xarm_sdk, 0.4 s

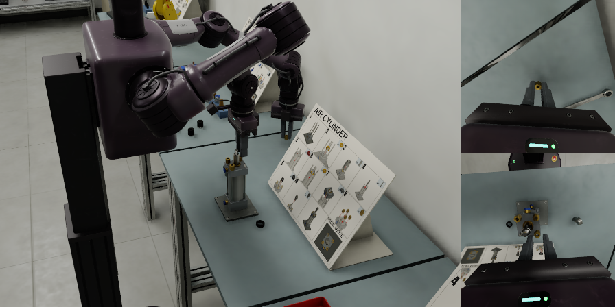R 345 16 185, 0 0 -100, -3 100 0, 19. L 618 294 38, 0 -1 -100, 81 -59 1, 12. Base. Camera -108 -1211 966, 28 81 -52, 95 -32 0
right.set_servo_cartesian([345.1, 16.1, 184.5, -179.8, -0.1, -178.2])
right.set_gripper_position(149)
left.set_servo_cartesian([618.1, 293.5, 38.5, 179.7, 0.2, 54.2])
left.set_gripper_position(93)
base.move(0.0, 0.0, 0.0)

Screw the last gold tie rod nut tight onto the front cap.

right.set_servo_cartesian([355.4, -50.6, 203.9, -179.8, -0.1, -211.7])
left.set_servo_cartesian([561.5, 229.8, 86.4, 179.9, 0.2, 51.7])
left.set_gripper_position(2)
base.move(-0.1, 0.0, 0.0)
